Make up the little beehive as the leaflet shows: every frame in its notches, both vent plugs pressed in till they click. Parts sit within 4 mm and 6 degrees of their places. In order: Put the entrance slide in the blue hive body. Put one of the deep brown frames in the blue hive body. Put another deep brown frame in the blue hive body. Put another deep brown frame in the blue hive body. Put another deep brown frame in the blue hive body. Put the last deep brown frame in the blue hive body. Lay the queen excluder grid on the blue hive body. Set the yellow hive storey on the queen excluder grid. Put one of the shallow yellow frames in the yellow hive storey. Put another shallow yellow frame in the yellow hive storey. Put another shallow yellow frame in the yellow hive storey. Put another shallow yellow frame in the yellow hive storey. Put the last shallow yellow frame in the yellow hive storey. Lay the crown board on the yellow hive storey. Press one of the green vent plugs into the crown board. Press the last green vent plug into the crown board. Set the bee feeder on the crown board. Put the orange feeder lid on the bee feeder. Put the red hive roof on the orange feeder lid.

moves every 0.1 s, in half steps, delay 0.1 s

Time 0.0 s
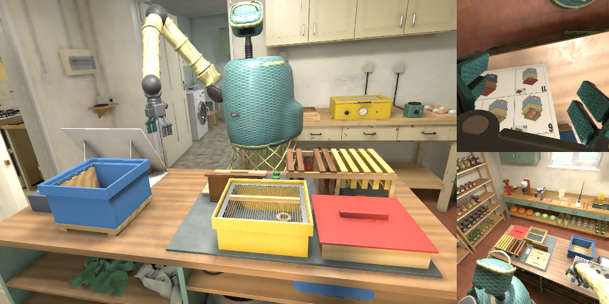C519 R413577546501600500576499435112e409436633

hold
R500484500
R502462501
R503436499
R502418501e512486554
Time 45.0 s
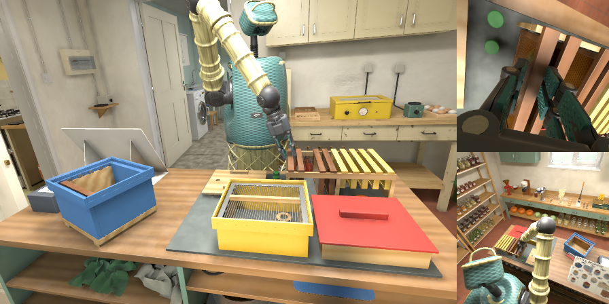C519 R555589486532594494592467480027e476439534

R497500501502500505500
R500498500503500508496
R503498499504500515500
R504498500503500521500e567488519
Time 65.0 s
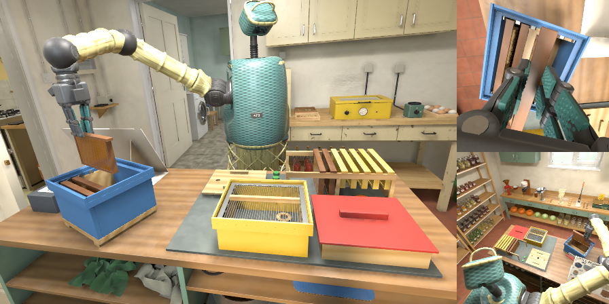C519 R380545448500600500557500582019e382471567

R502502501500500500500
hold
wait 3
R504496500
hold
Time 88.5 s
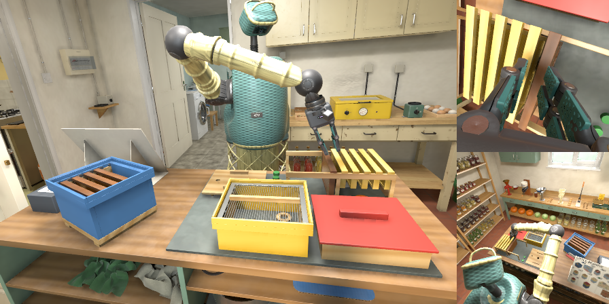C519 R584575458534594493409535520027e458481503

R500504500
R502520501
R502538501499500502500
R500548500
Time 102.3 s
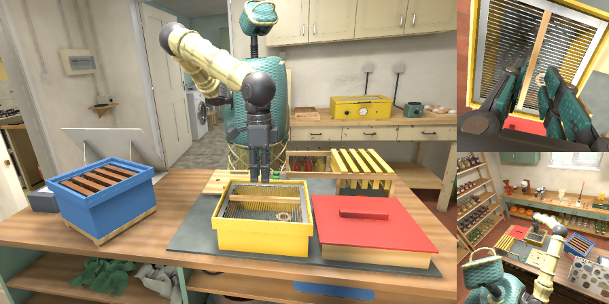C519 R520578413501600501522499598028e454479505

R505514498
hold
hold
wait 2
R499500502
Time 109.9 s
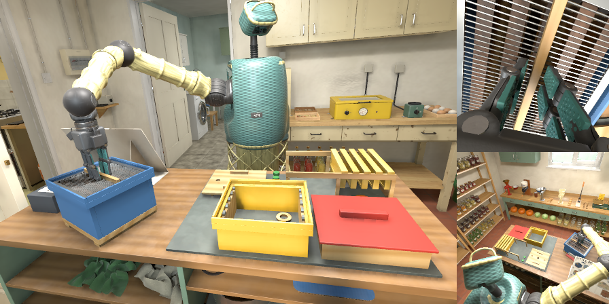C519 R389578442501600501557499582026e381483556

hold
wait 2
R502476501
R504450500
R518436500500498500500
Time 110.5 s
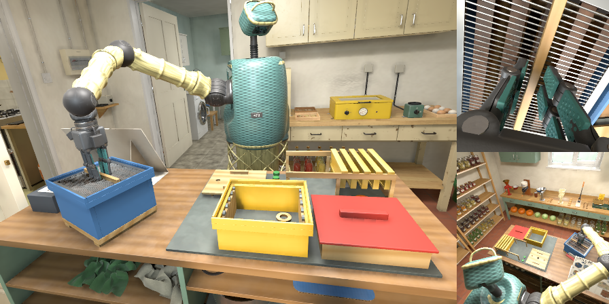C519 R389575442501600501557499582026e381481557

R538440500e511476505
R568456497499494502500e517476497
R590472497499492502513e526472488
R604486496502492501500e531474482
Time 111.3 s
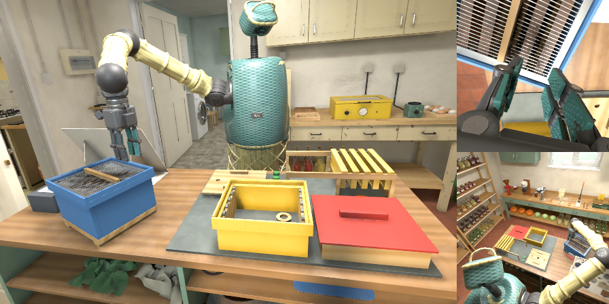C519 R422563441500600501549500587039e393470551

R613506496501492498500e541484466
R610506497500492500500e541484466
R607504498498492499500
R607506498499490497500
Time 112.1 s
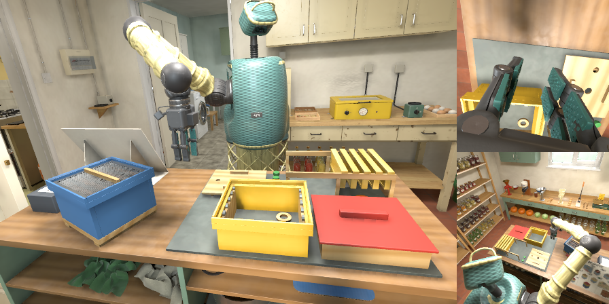C519 R470566440500600501537499593039e414464535

R608506496501490498500
R608506496500490500500e559498460
R610506497498492499500
R607508498499492497500
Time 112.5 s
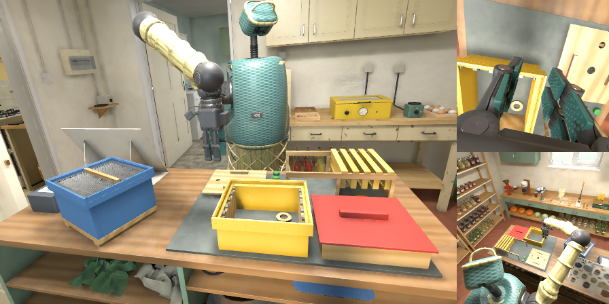C519 R493568440500600501530499595039e428462527

R606510497501490498500
R604516496500490500500e566508460
R599526496498492499500e563514461
R581534497498494499500e554516466
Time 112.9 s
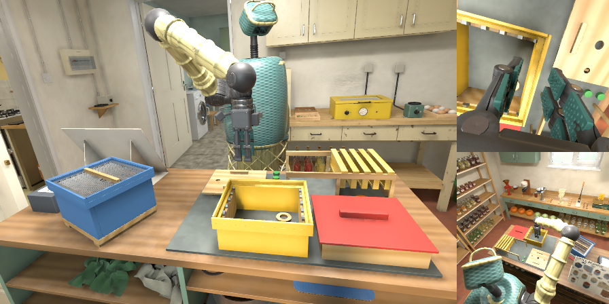C519 R515571439500600501524499597039e442464518

R559536497
R533534500501498498500
R515528501
R504516500498498499500
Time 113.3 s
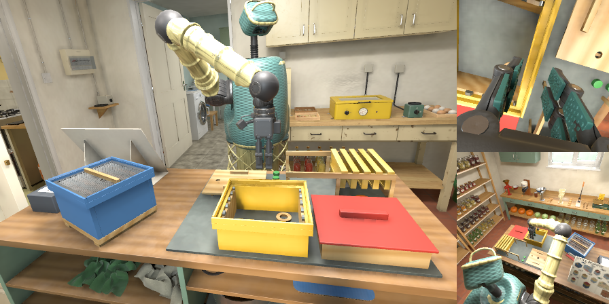C519 R527578439500600501521499598039e449467513

hold
R502500501500500500500
hold
R497504501
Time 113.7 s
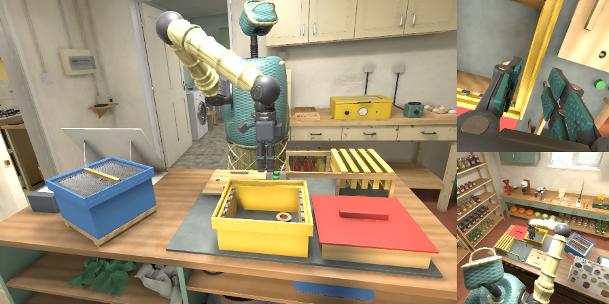C519 R527580439501600501521499598039e450467513

R497516501
R499530502
R499544502498500499500
R499550502e502520486
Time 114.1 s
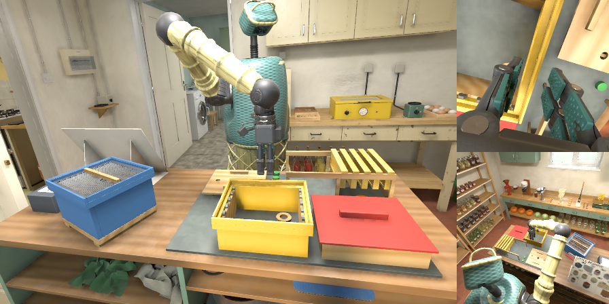C519 R527584439501600501521499598039e450469512

R499544502e502522486
R500538500e504518487
R501534498e506516487
R500532500e505514489
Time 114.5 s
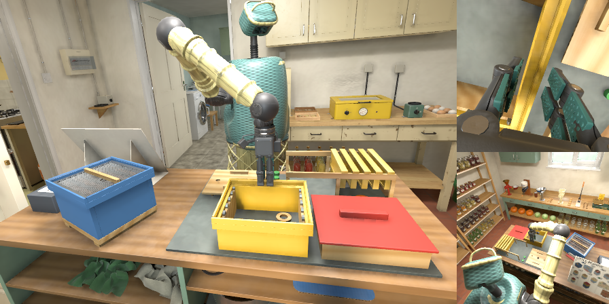C519 R526594439501600500521499598039e451473509

R499528502e504514491
R500522500e503510493
Re503506495
hold
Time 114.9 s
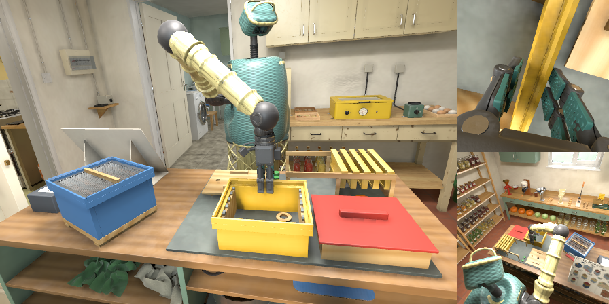C519 R526599439501600500521499598039e452475507

hold
R499500502500500500473
hold
hold
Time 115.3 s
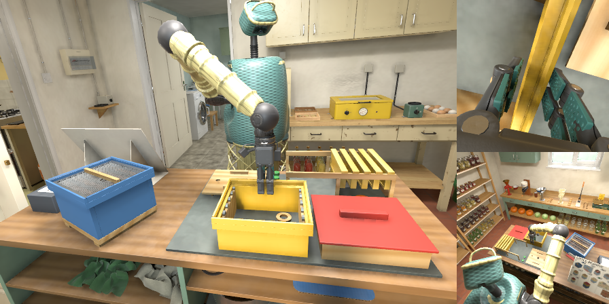C519 R526599439501600500521499598032e451475507

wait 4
R500500500
hold
hold
R500480500
R500454500
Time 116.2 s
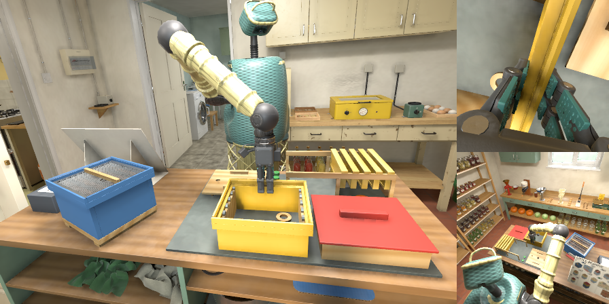C519 R526599439501600501521499598023e451475508

R500420500e490464526
R500400500e488456534
R496394503e486452538
R488398503495502502500e481454540
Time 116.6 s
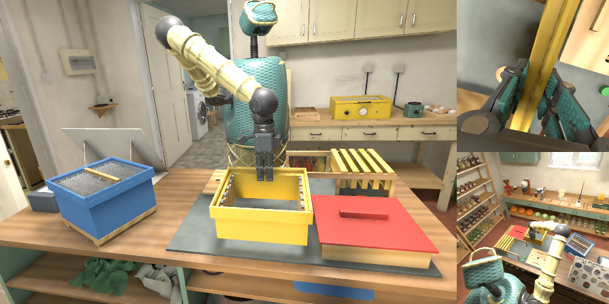C519 R526583439501600502521498598023e448468513

R458410509495506502500e464454547
R430424516497506501500
R408440520497508501500
R399452521495510502500
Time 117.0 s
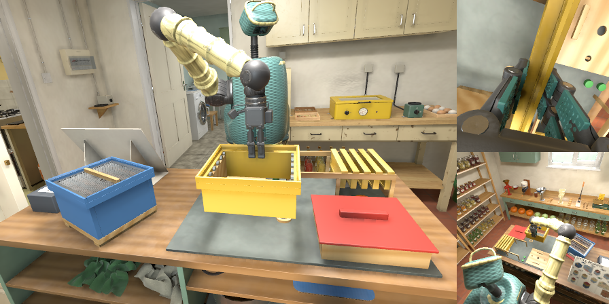C519 R515565442501600501525498597023e437460524

R398462522495510502500e425480559
R396466523496508503500
R391472523496508503500
R392474522496510503500
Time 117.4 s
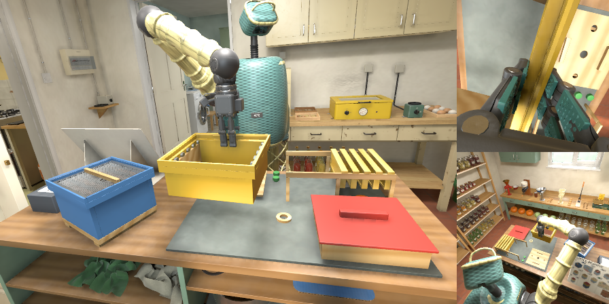C519 R493558446500600500532500595023e422457536

R391476523496510503500e430498562
R391476523496510503500e430502562
R391478523496510503500e436502565
R389478523496510503500e440504565
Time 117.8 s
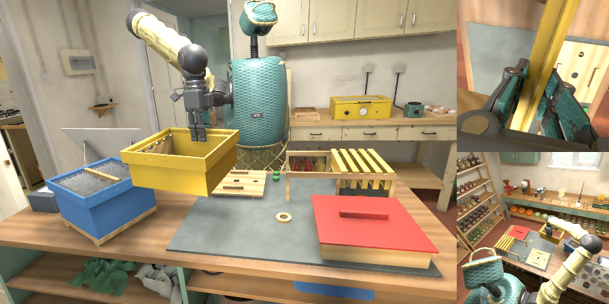C519 R470553451500600499539501592023e407457549

R394476522495510502500e443506564
R392476522495510502500e445508564
R391478523496510505500e447510564
R392478522496510505500e451514561
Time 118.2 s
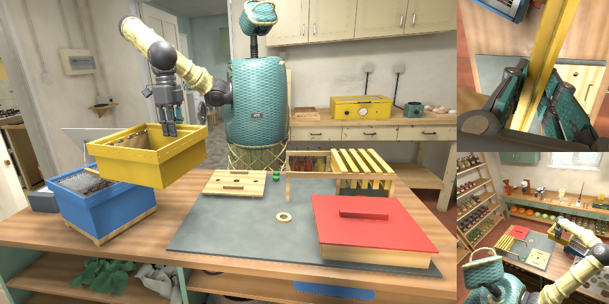C519 R446549455500600498546502589023e394460563

R395478521496510503500e454514560
R394480522496510503500e455518558
R393484524496510505500e457520557
R398494522496508505500e460524552
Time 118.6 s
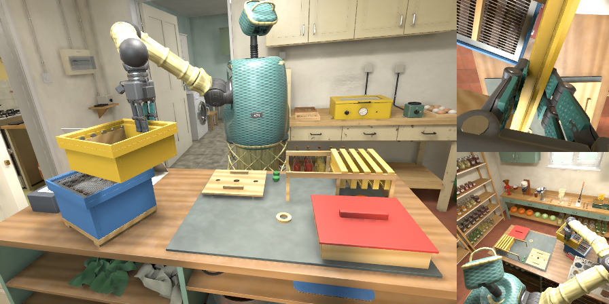C519 R423545460499600497553503585023e384464575

R413508520496508503500
R431520514496506503500
R458526509498504504500
R483522503
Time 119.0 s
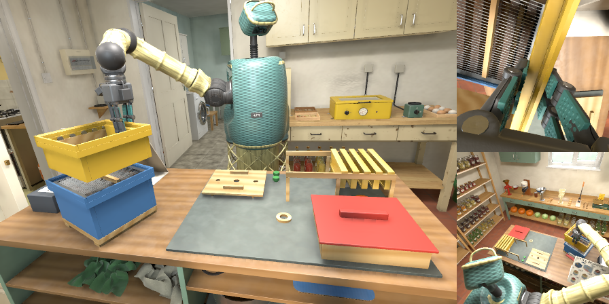C519 R405549464499600497557503582023e378469581

R497512501
R501500503
R501496503
R503496499494500504500
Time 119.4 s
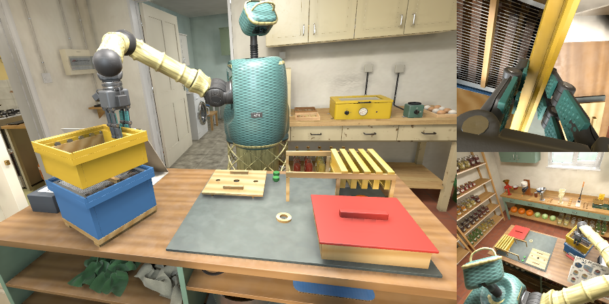C519 R404552464498600497557503582023e378470581

hold
hold
hold
hold
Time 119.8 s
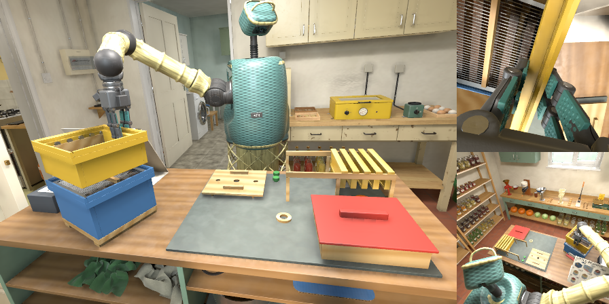C519 R404552464498600496557505582023e378470581

R501504503497500501500
R501512503500500500500
R501516503
R502516501e495510496
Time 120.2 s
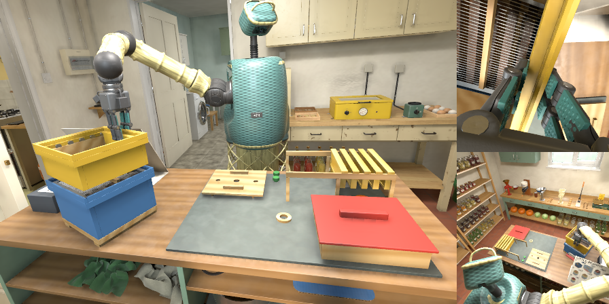C519 R404555464499600498557503582023e377471580

R504516502
R502514501
R502512501
R502514501500500500514
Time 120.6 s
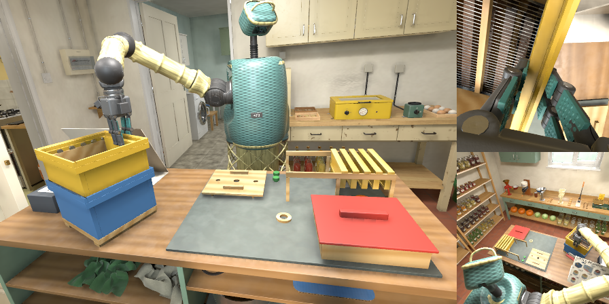C519 R404559464499600497557503582023e376472579

R502508501
hold
hold
hold
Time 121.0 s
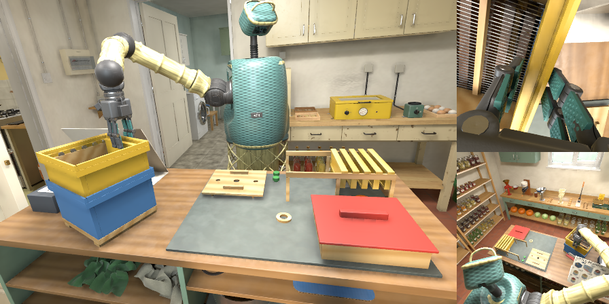C519 R404560464499600498557503582037e376473579

hold
R502474501
R504446502
R509430500e507482512
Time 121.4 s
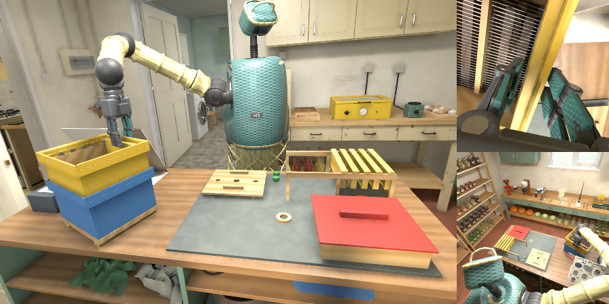C519 R404555464499600497557503582037e377471580

R521430499498496499500
R548446496498486499500
R580464494496476500490
R605484493496470500500e518484480
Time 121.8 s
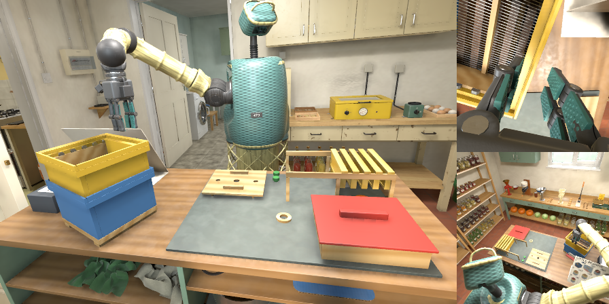C519 R414543464499600495549505587037e380466580

R614498494495466497500
R612508494495466497500
R612514494493466497500
R617514492493466497500e523494460
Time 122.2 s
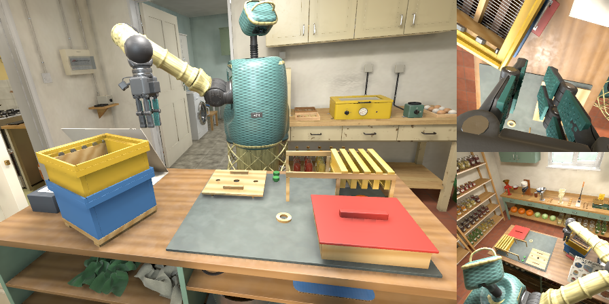C519 R438544462502600491526508596027e385463574

R617514492494466495500e523498458
R616516493495466496500e527496453
R614516494495466497500e530494452
R614516494493466497500
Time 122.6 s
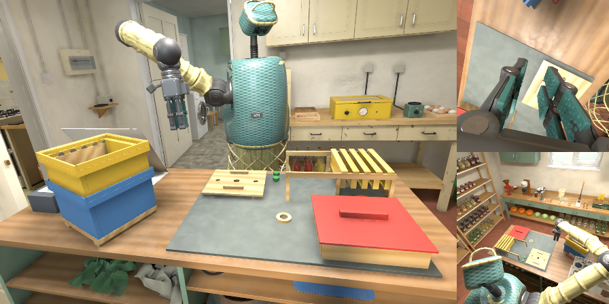C519 R462547461506599488501512599027e392461564

R615516495494466495500
R614514494494466495500
R614514493494466495500e539502446
R614516494494466495500e541506442
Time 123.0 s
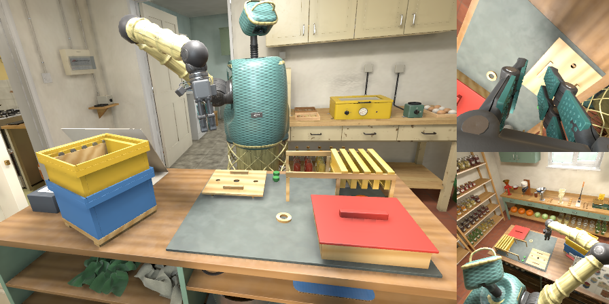C519 R487550460512598486477516596027e401459553

R614516494494466495500e545506444
R615514495493466497500e550506442
R615516495493466497500
R614516493494466495500
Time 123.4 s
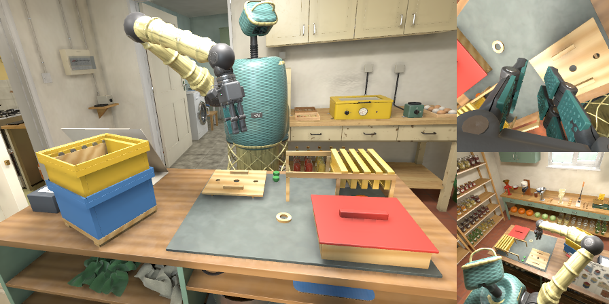C519 R511554460517597485454521586027e413460540

R614516493494466495500
R614514493494466495500e557516441
R615514495493466497500e558522439
R614516494493466497500
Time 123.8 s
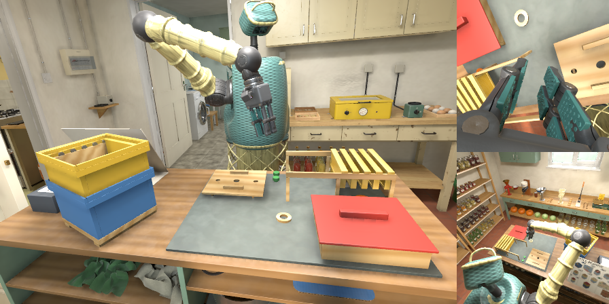C519 R535557459523596487434525571027e426463527

R614516493494466495500
R614516493494466495500
R614516494493468497500e570530447
R614518494493468497500
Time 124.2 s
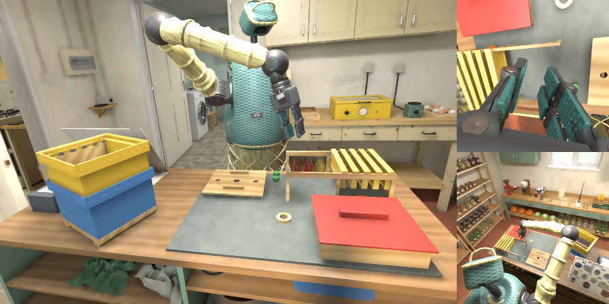C519 R560560458528595489420530552027e441468516

R614522493494466495500
R610526493494466495500
R605532495493470497500e573546453
R587540495493476497500
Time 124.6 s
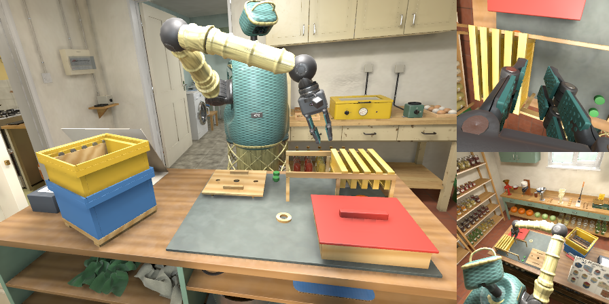C519 R583566457532594492410533530027e458476505

R564544495495480497500
R537540496
R517532497499496497500
R505518498499498497500
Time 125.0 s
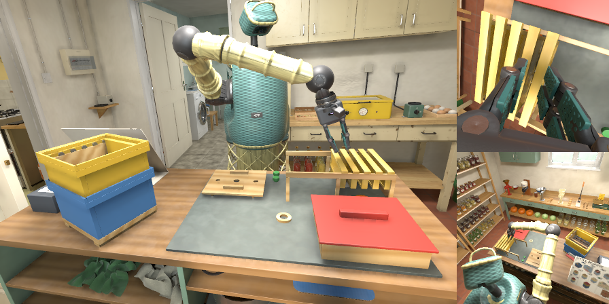C519 R593574456534594493408535521027e466482500

hold
hold
R500520500
R500540500499500502500
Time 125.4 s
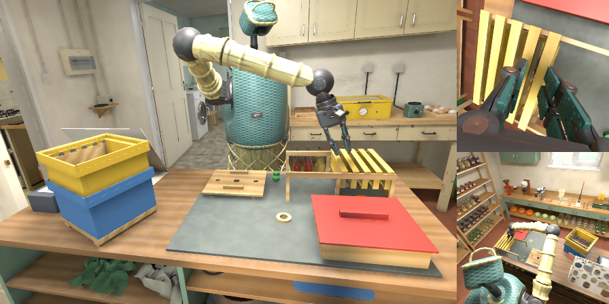C519 R593576456534594493409535520027e466484500

R500548500
R500542500e504520491
R497532501
R500520500
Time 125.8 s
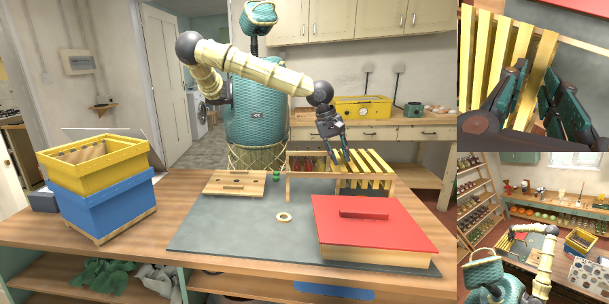C519 R592585456534594493408535520027e467487498

R502514501
R501512503
R499508502
R497504501501500503500
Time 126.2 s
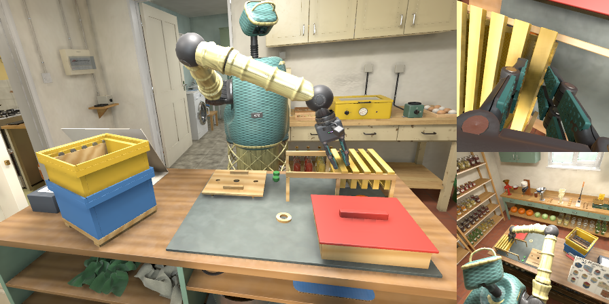C519 R593588456534594493408535520027e468488498

R496500503500500504500
R497498501500500504500
R497498501502500505500
R498500499503500508496
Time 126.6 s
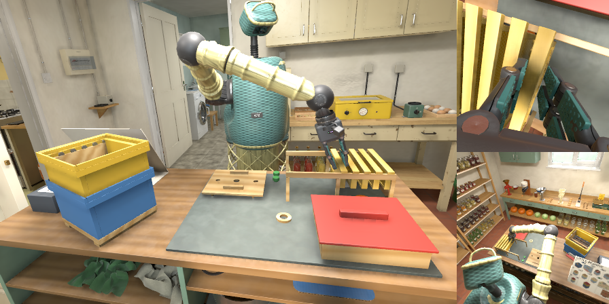C519 R592588456531595494407531520027e469487498

R500498500502500514500
R504498500503500521500
R506498501506500525500
R505498498507500528500
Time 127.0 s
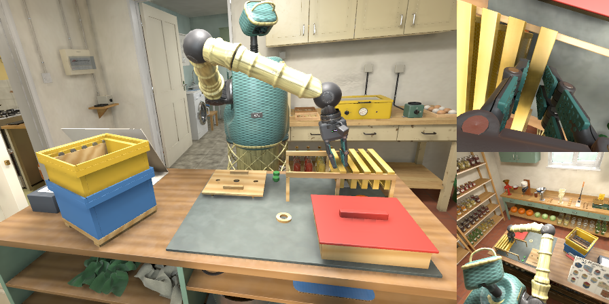C519 R592588456518598496404518521023e478485498

R504498497506500525500e557496501
R504496500503500521500
R506498501502500514500
R507498499501500507500
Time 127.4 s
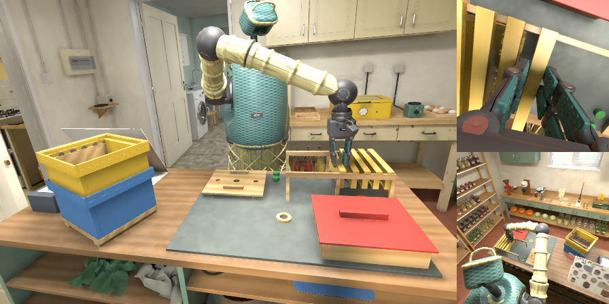C519 R593587456502600500402502521023e489484499

R504498500500500504500
R503498499
hold
R500500500500500500487
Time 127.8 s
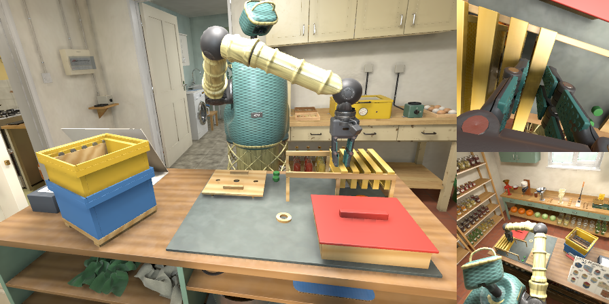C519 R594587456500600500402500521023e491484499

hold
R500502500
hold
hold
hold
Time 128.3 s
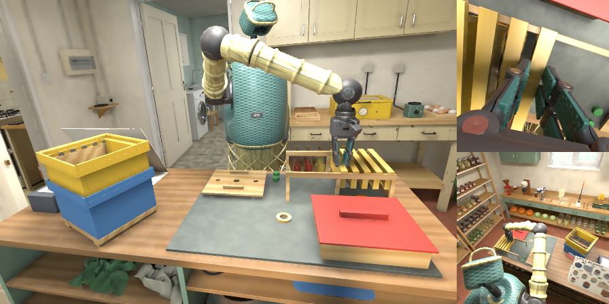C519 R594587456500600500402501521019e491484499

R500480500
R500456500
R500428500e487474514
R499412502e483470516
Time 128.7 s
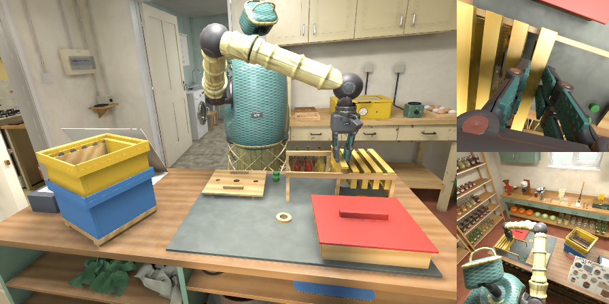C519 R594579456500600499402501521019e489480501

R493410501503502499500
R482418500502506501500
R453432495500512500500
R424442492500520500500e432462523
